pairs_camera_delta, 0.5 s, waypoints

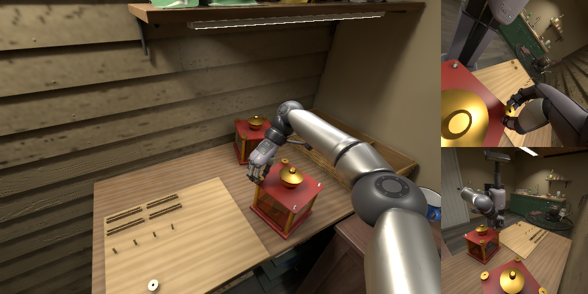R 117 90 592, 1 79 61, -83 35 -44, 17, tips 13 23 104, 20 53 105, 6 53 105, -8 34 53. Base. Camera 592, 0 -79 -61

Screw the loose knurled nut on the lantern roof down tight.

position x=+0 y=+0 z=+1 rotation rx=+0.4 ry=+47.7 rz=+35.9 grip=-16 thumb thumb_x=+0 thumb_y=+10 thumb_z=-3 index index_x=-1 index_y=-6 index_z=-2 middle middle_x=-1 middle_y=-7 middle_z=-3 ring ring_x=+0 ring_y=+0 ring_z=-4 | base forward=+0 left=+0 turn_left=+0.0
